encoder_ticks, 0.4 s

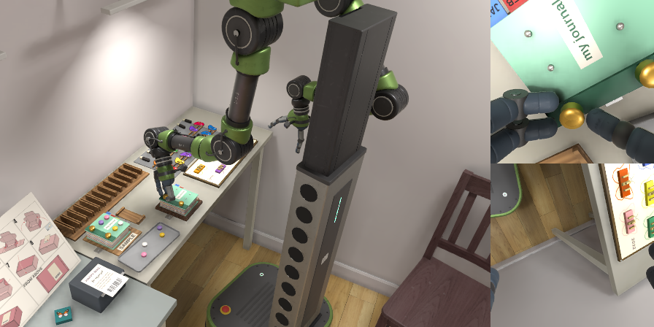R joints 0 -48 132 0 -100 0, 190 -221 189, 41 0 -91, 91 0 41, 126, tips 0 -75 146, 12 74 147, -12 74 147. L joints 2 0 76 -17 -111 -26, 376 259 55, 2 0 -100, -92 39 -1, 21, tips 0 20 129, 12 -19 131, -12 -19 131. Torso joints 834. Base. Camera -586 1140 1179, 47 -66 -59, -78 -62 8
2047,1503,3547,2047,913,2049,126,0,-75,146,12,74,147,-12,74,147,2069,2044,2913,1859,782,1757,21,0,20,129,12,-19,131,-12,-19,131,834,0,0,2048

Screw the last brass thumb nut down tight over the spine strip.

2047,1503,3547,2047,913,2049,126,0,-75,146,12,74,147,-12,74,147,2195,2049,2907,2232,773,2327,21,0,20,129,12,-19,131,-12,-18,131,834,0,0,2048
